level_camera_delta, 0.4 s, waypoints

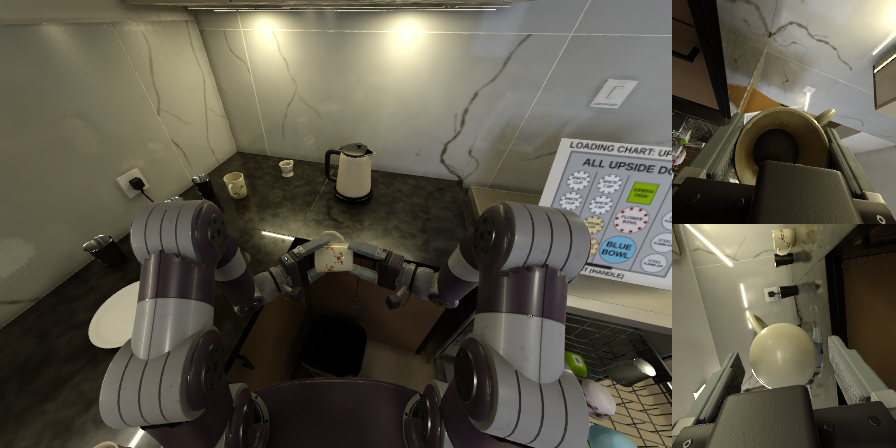R 50 477 375, -88 9 47, 10 100 0, 91. L -29 486 397, 81 1 59, -10 -98 15, 82. Base. Head 0 43. Camera 1467, 0 68 73, 100 0 0

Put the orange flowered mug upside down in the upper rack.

R474502512500500500500 L500499499500500500490 B500500500
